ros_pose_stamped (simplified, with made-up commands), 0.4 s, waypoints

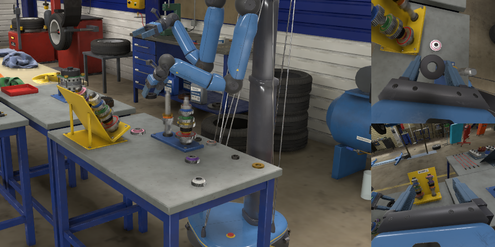R 460 -356 494, 91 28 -31, 30 -95 0, 94. L 478 3 253, 22 -59 -78, -94 -35 0, 59. Base. Camera 952 2256 815, -27 -92 -30, -96 28 1
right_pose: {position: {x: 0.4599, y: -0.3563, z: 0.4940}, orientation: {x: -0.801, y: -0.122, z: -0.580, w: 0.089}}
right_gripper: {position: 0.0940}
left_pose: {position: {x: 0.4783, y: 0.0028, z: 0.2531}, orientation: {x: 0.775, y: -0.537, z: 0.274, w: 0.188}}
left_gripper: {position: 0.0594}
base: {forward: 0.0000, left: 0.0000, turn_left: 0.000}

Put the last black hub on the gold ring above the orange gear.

right_pose: {position: {x: 0.4596, y: -0.3563, z: 0.4941}, orientation: {x: -0.801, y: -0.122, z: -0.580, w: 0.089}}
left_pose: {position: {x: 0.3943, y: -0.0304, z: 0.2930}, orientation: {x: 0.682, y: -0.651, z: 0.242, w: 0.229}}
left_gripper: {position: 0.0495}
